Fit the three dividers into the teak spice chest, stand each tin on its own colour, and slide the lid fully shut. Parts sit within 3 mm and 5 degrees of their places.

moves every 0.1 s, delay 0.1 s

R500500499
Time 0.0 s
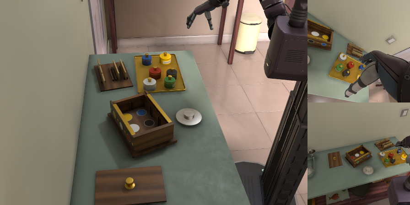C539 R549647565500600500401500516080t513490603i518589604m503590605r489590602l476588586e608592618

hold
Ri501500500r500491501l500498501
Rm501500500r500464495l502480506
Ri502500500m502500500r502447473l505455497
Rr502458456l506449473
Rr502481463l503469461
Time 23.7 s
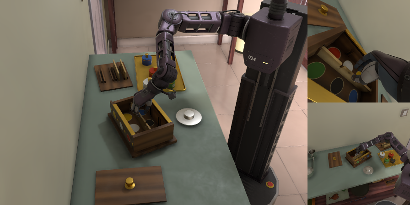C539 R487701490492598516409499458017t513524605i520554606m505554605r492532554l482532549e516635560

R485483545e495492544
R482493553500502500500e496499549
R482499555501502500500e498505550
R482500555501502500500e501508549
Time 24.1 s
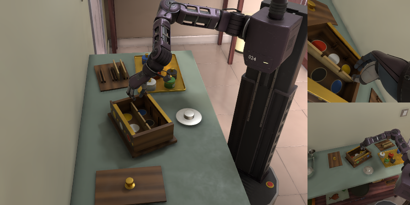C539 R481695505492598516409499459017t513524605i520554606m505554605r492533555l482532550e514633574

R482500556500503500500e504510550
R482501556
R482501556500502500500
R482500555500503500500
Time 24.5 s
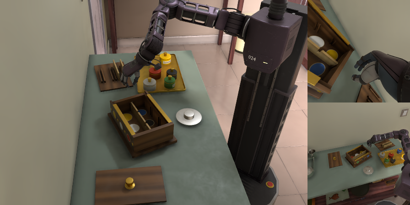C539 R472695530493598516407499462017t513524605i520554606m505554605r492533555l482532550e516638599

R481500554
R481500554500503500500
R481502555
R481503556501503500500
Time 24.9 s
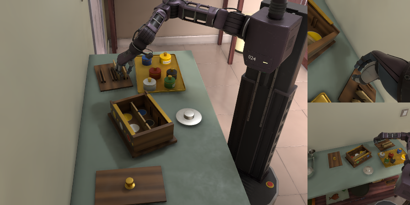C539 R464696552494599516406500466017t513524605i520554606m505554605r492533555l482532550e522645614

R482506554
R483510549500502500500
R485513543500502500500
R488513535
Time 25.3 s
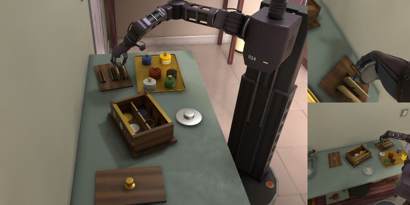C539 R456699573495599516405500468017t513524605i520554606m505554605r492533555l482532550e528651623

R492511525
R495507515
R498504508
R500502503
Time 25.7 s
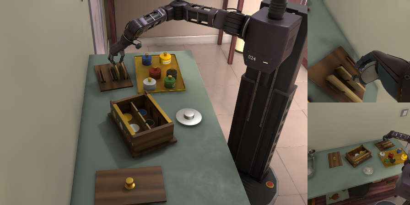C539 R453703583495599516405500469017t513524605i520554606m505554605r492533555l482532550e530652625

hold
hold
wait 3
R501499498
hold
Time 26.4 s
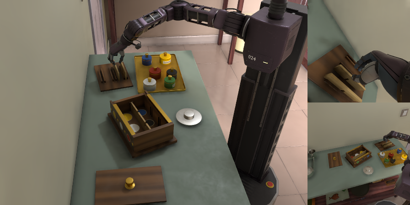C539 R453703583495599516405500469017t513524605i520554606m505554605r492533555l482532550e530653625

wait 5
R501500499
Re499497499
Re499493498
R501500499e498488498
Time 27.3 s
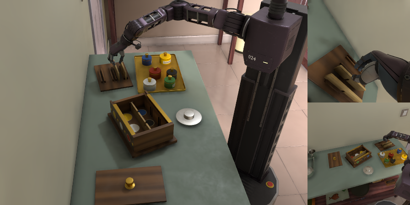C539 R453703583495599516405500469017t513524605i520554606m505554605r492533555l482532550e530651625

Re498484497
R501501500e497481497
Re497479496
Re496477495
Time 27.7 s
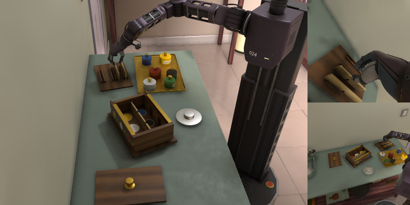C539 R453703583495598516405500469017t513524605i520554606m505554605r492533555l482532550e529646624

Re495476494
Re495477493
Re495478493
R501499499e495481493
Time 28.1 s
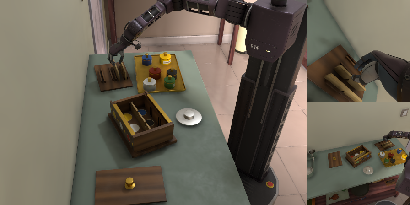C539 R453703583495598516405500469017t513524605i520554606m505554605r492533555l482532550e528637622

Re495483493
Re496487495
R501498499
hold
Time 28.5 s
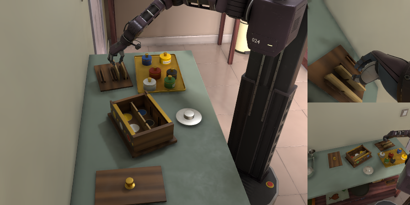C539 R453703583495599516405500469017t513524605i520554606m505554605r492533555l482532550e526630620

hold
R502508500500501500500
R502517501
R501522500
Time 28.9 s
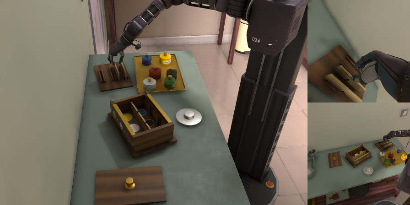C539 R453706583495599516405500470017t513524605i520554606m505554605r492533555l482532550e525630618

R501521499
R501517499
R501511500
R501505500
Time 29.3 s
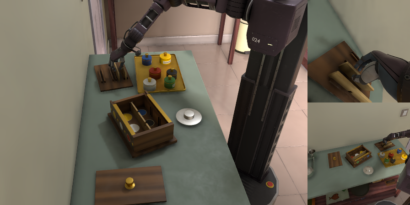C539 R453713583495598516405500470017t513525605i520554606m505554605r492533555l482532550e522630615

hold
hold
hold
Rt500505500i500494500m500495500
hold
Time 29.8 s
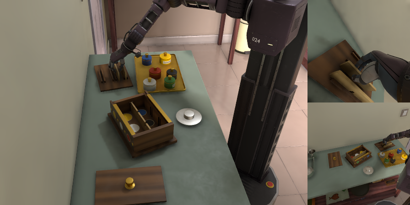C539 R453714583495599516405500470017t513525605i520554606m505554605r492533555l482532550e522630614

Rt500505500i500493500m500495500
Rt500505500i500493500m500495500
Rt500505500i500493500m500495500
Rt500500499i499498499m500495500
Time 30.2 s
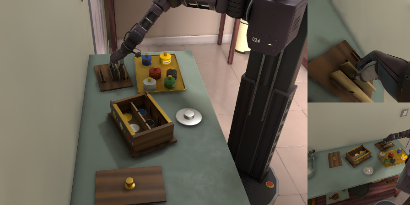C539 R452714583495599516405500470004t513530605i521547607m505548606r492533555l482532550e522630614

Rt500506498i498495498m500498499
Rt501515495i498493497m500496497r499501499l500501499
Rt503524491i498492497m499493496r500500497l501500498
Rt504525489i498492496m499492495l501500498
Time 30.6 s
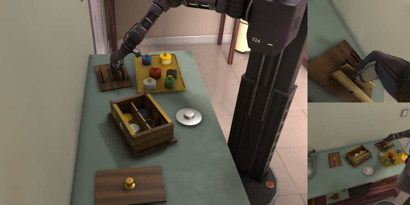C539 R453714583495599516405500470002t511529605i520543606m505546605r492534555l482533549e522630614

Rt504524490i498491496r500500498l501500498
Rt505523490m500491495r500500498l500500498
Rr500500498l500500498
hold
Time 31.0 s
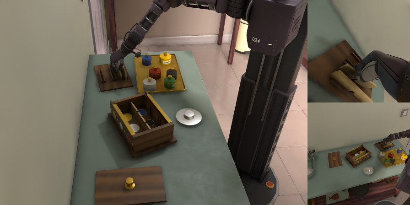C539 R453714583495599516405500470001t512530605i521542606m506545605r492533551l482533546e522630614

Rr500500498l500500498
Rr500498501
Ri497494498
hold
Rr500498502
Rt504522491
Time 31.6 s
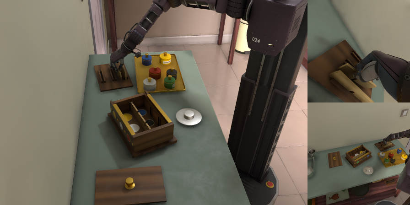C539 R453714583495599516405500470001t512531604i520544606m507546605r492531552l482533544e522630614

Rr500499502
hold
hold
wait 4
R502500500
